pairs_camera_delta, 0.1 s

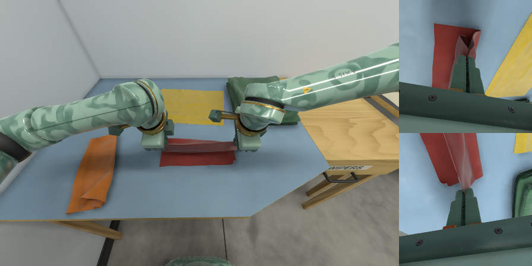R 120 27 467, 0 39 92, -1 -92 39, 3. L -113 23 468, 0 38 92, -1 -92 38, 2. Base. Head 0 49. Camera 1289, 0 -66 -75

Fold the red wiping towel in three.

R: position x=+0 y=+20 z=+0 rotation rx=+4.0 ry=+0.0 rz=+0.0 grip=+2 | L: position x=+0 y=+21 z=+0 rotation rx=+4.0 ry=+0.0 rz=+0.0 grip=-2 | base forward=+0 left=+0 turn_left=+0.0 | head pan=+0.1 tilt=+0.0
